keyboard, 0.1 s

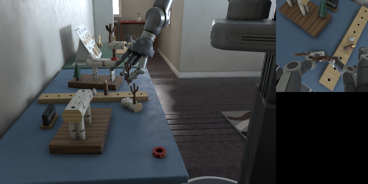R -37 299 966, -43 86 -28, -56 -1 83, 8, tips 0 -15 175, 30 108 170, 0 16 177, -30 105 172. Camera 438, 0 36 93, 100 0 0

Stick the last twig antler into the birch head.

> d14 f6 s7 q2 x8
